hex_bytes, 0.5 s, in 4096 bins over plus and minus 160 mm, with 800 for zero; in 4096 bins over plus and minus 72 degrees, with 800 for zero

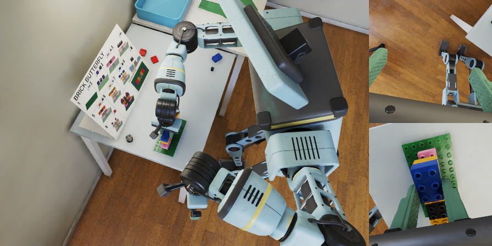R -16 1161 530, 1 100 -1, -95 1 32, 30. L 68 848 199, 0 100 0, -3 0 100, 110. Base. Camera 2023, 5 89 45, 100 -5 0

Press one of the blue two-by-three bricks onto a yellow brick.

80F8027CE80880D8008F9800800800800800800000800800800
